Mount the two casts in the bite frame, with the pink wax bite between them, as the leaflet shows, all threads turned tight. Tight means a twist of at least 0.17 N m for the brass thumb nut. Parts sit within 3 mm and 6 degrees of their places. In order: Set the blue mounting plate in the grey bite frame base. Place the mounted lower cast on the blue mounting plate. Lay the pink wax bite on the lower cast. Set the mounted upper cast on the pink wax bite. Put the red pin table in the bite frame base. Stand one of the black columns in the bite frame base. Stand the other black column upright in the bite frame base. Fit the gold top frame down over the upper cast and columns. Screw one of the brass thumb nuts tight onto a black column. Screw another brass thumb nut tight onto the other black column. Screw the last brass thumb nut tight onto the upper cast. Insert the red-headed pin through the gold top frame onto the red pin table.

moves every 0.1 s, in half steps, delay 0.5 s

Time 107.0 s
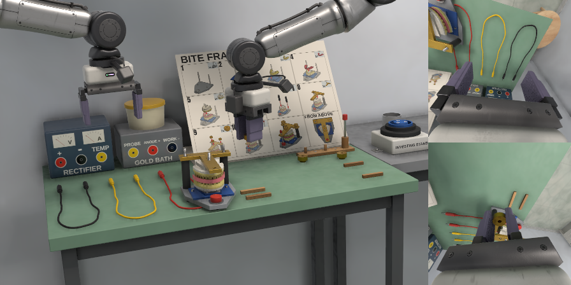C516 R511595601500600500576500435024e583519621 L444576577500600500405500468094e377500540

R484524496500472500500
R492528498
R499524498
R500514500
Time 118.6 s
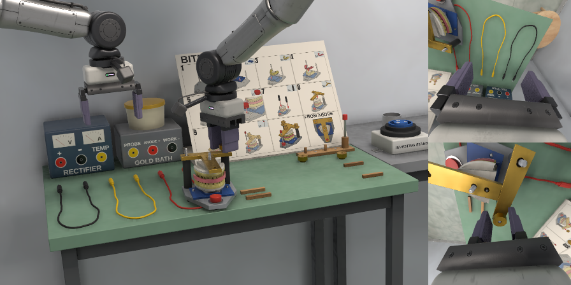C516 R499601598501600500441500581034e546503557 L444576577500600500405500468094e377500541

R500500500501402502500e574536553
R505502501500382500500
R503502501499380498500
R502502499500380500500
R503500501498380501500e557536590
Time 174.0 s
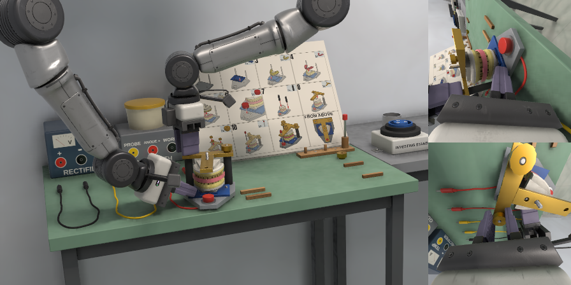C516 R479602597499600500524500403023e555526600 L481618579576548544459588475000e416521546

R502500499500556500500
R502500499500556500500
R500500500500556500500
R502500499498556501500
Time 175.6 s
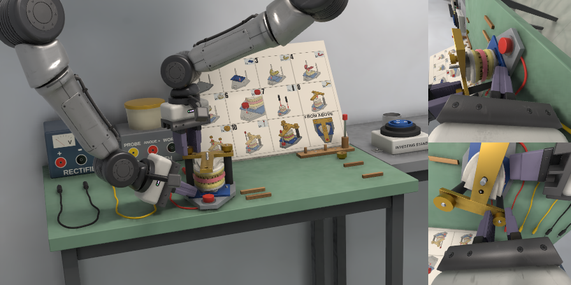C516 R479602597500600501416501446023e549517576 L481618579576548545459588475000e416521546

R499500503501500502510
R499500503501500502509
hold
hold
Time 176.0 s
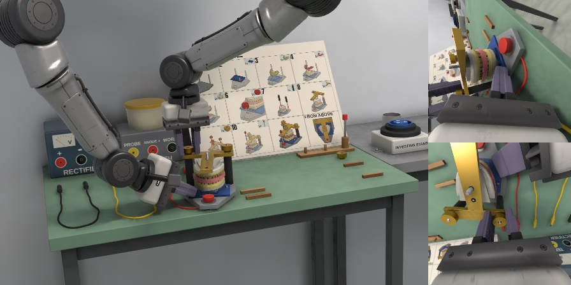C516 R479602597500600500403501477024e545515572 L481618579576548545459588475000e417521546

hold
R497498499
hold
hold
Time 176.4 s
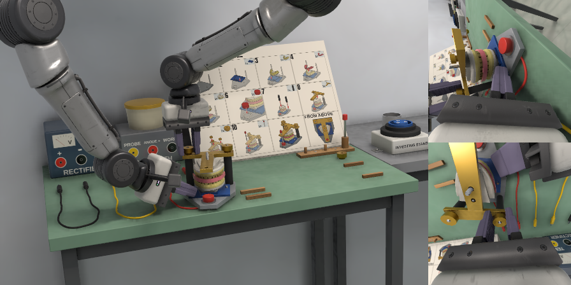C516 R479602597500600500403500477028e545515572 L481618579576548545459588475000e417520546

hold
hold
hold
hold
hold
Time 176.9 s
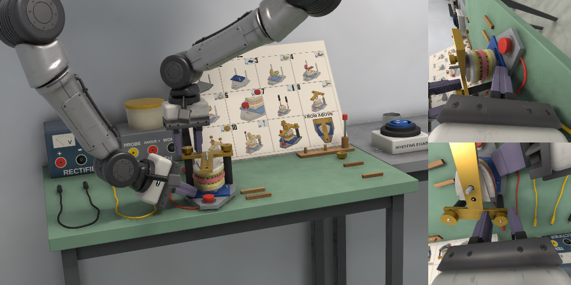C516 R479602597500600501403500477033e546515572 L481618579576548544459588475000e416520546

R500478500
R504458502500500500506
R522450510e532490488
R544456522e549492496
R571482536499498498500
R591510546
R599526552500498500500
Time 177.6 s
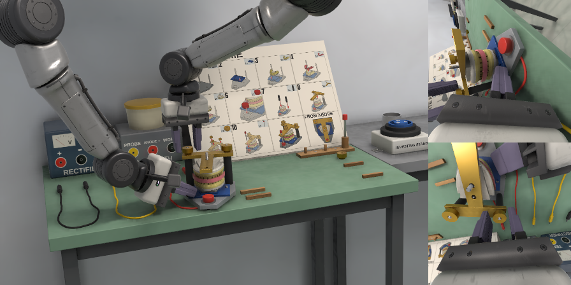C516 R479597597500600500403500477033e547514570 L481618579576548544459588475000e416521546

R599528552
R599528552500498500500
R599528552e574496544
R599528552502498499500e573492547
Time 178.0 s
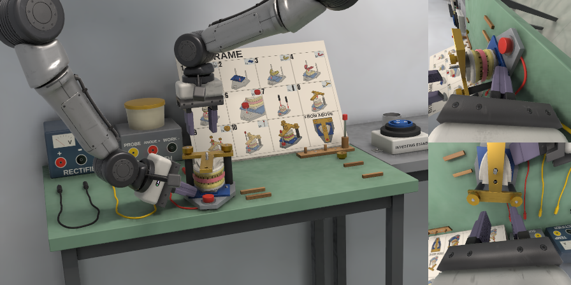C516 R492593604500600500403500476039e559513571 L481618579576548544459588475000e416521546

R599528552
R599528548500498500500
R600530549
R598528550500498500500
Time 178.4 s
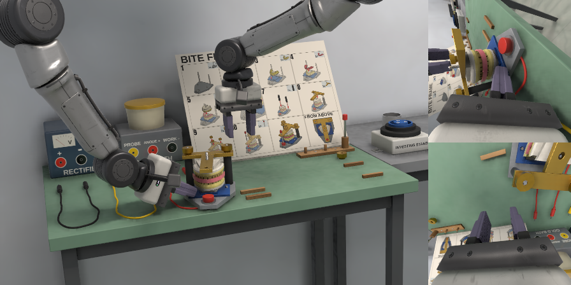C516 R513599615500600500403500475039e575512579 L481618579576548544459588475000e416521546

R598528550
R599528552500498500500
R598528550
R595526548500498500500
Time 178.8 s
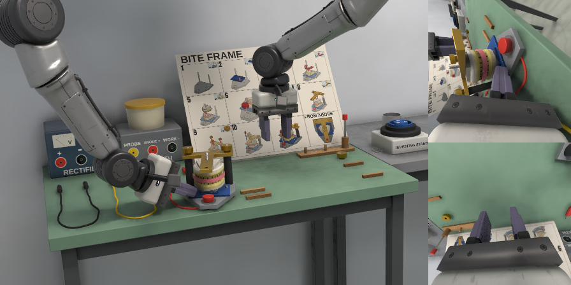C516 R534605626500600500404500474039e588509589 L481618579576548544459588475000e416520546

R584524543
R564518532499498498500
R540514520
R519512507
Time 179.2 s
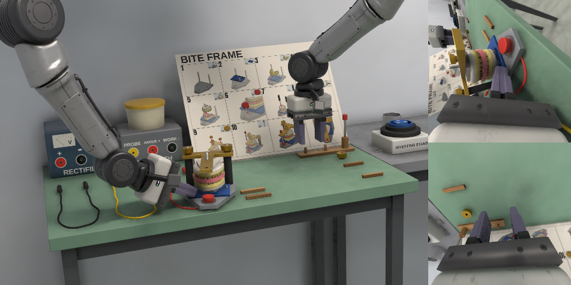C516 R555611637500600500404500472039e599506599 L481618579576548544459588475000e416520546

R507512503
R500508500
R500504500
hold
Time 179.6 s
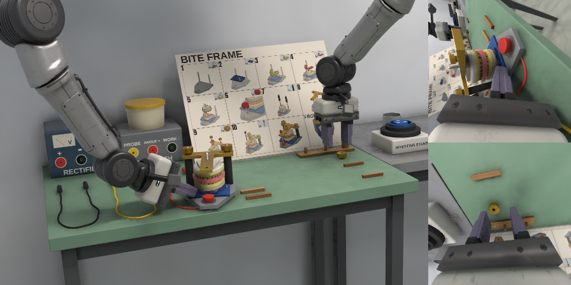C516 R569615644500600500404500471039e603504607 L481618579576548544459588475000e416520546

hold
hold
R502514499
R505528497
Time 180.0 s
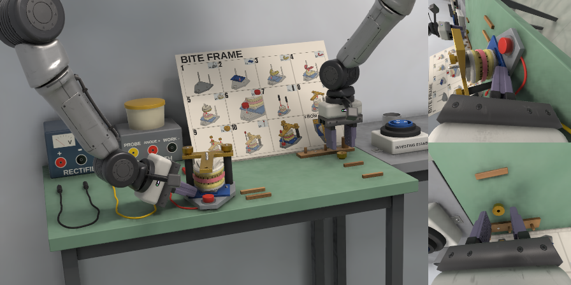C516 R570617644500600500404500471039e602505608 L481618579576548544459588475000e416520546

R505530497
R503524498501500502500
R500514500
hold
hold
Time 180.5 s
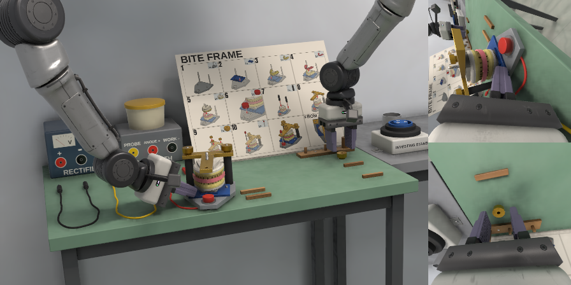C516 R570620644500600500404500471039e601507608 L481618579576548544459588475000e416520546

R502500499499500498476
hold
R500500500500500500500
hold
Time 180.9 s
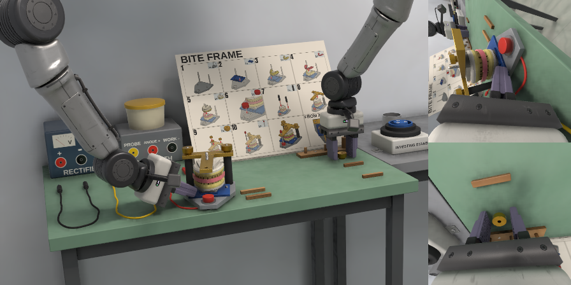C516 R571623644499600500404499471039e599508609 L481618579576548544459588475000e416520546

hold
hold
hold
hold
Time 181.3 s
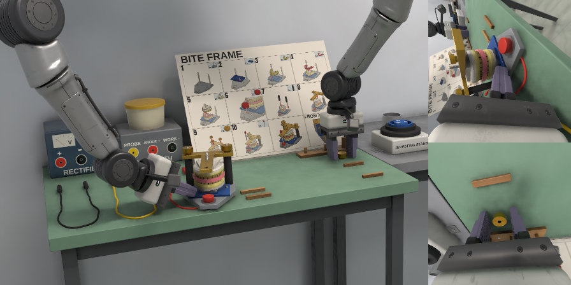C516 R571623644500600500404500471039e599508609 L481618579576548544459588475000e416520546

hold
hold
hold
hold
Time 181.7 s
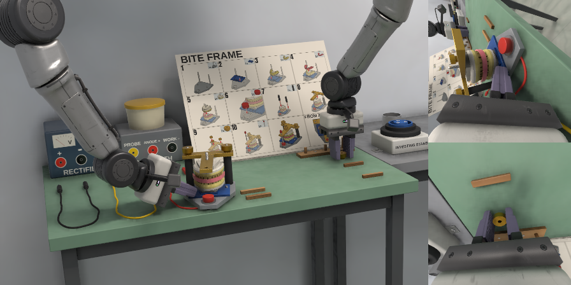C516 R571623644500600500404500471024e599508609 L481618579576548544459588475000e416520546

R503500501
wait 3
R488486491500488500500
R471472480500472500500
R448466461500446500500
R427464446500424500500
R416462439500412500500
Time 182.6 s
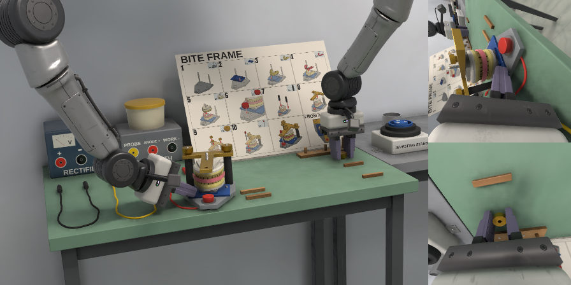C516 R571623644500600500404500471024e599508609 L481618579576548544459588475000e416520546

R415462437500410500500
R415462437500410500500
R416462439500412500500
R415462437499412498500
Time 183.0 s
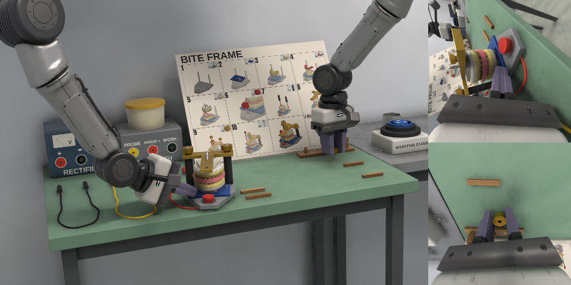C516 R560617636500600500421500439024e602506608 L481618579576548544459588475000e416520546

R413462438499412498500
R413462438498410501500
R416462439498410501500
R415462437499410498500
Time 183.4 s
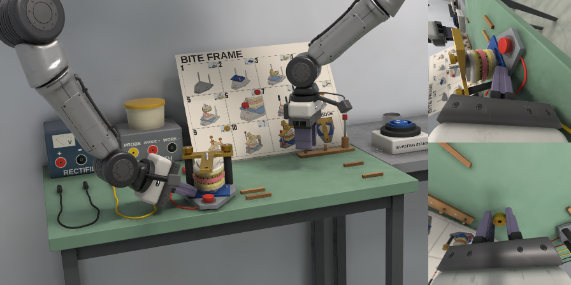C516 R542608623500600500476500403024e601507609 L481618579576548544459588475000e416520546

R412462436499412498500e441540519
R413462438498412501500
R416462439498410501500
R415462437499410498500
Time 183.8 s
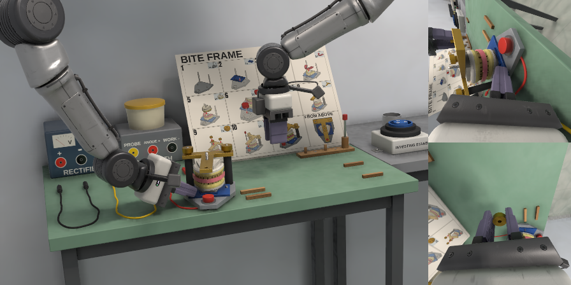C516 R524600610500600500541500409024e594512613 L481618579576548544459588475000e416520546

R418470442499414498500
R434492453499430498500
R455516469498450501500
R477530481498474501500
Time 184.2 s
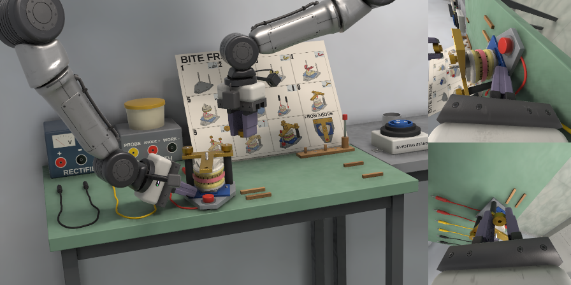C516 R506592596500600500589500453024e581520616 L481618579576548544459588475000e416521546

R491534494
R498526497
R500514500500500500500
R500506500
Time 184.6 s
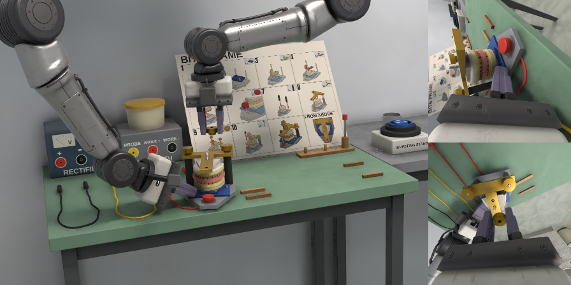C516 R491590586501600501600499504024e564527618 L481618579576548544459588475000e416521546

R501504502
hold
hold
hold
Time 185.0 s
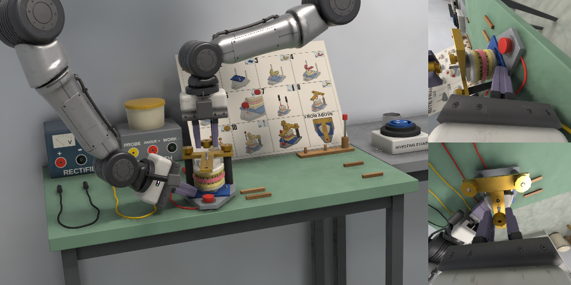C516 R490595585501600500600499508024e561527618 L481618579576548544459588475000e416521546

R500502500
hold
R499506498
R500508500
R500510500
R500512500
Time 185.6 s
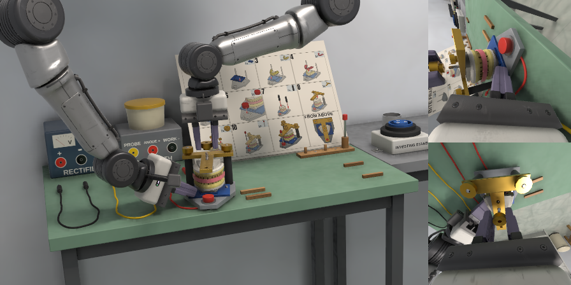C516 R490596585501600500600499508024e561527618 L481618579576548544459588475000e416521546

R500512500
R503512501
R503512501
R500510500
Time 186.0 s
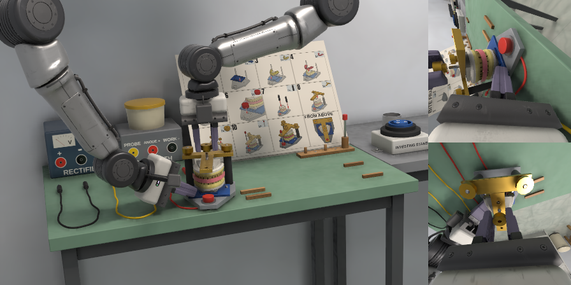C516 R490597585501600500600499508024e560527618 L481618579576548544459588475000e416521546

hold
hold
R500500500500546500500
R502500499502592499500
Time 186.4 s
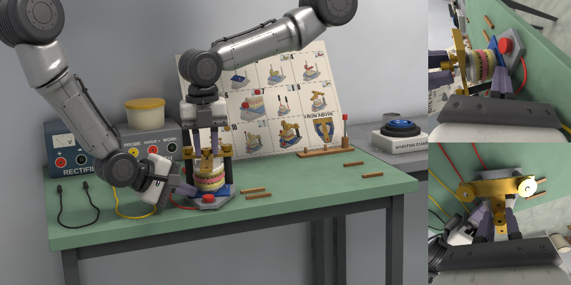C516 R490600585501600500600499508024e560528618 L481618579576548544459588475000e416521546

R503502498502612499500
R503502498503612501500
R503500498502614499500
R503500498502614499500
